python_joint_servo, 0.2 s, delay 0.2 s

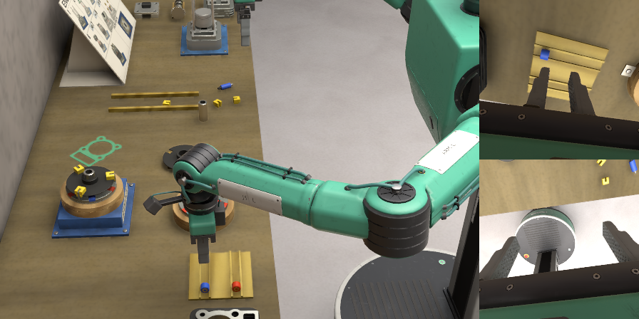R joints 115 48 -95 107 110 -97 60, 533 -224 299, 0 0 -100, 0 -100 0, 110. L joints 93 48 -99 86 93 -83 40, 658 317 92, 0 -1 -100, 3 -100 1, 26. Torso joints 575. Camera 655 1341 1082, -6 -80 -60, -100 8 -1
right.servo_j([2.007, 0.829, -1.666, 1.868, 1.918, -1.701, 1.048])
right.gripper.move(0.110)
left.servo_j([1.620, 0.831, -1.727, 1.509, 1.615, -1.445, 0.703])
left.gripper.move(0.026)
torso.move(0.575)

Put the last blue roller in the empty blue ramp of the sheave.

left.servo_j([1.554, 0.855, -1.732, 1.470, 1.578, -1.388, 0.575])
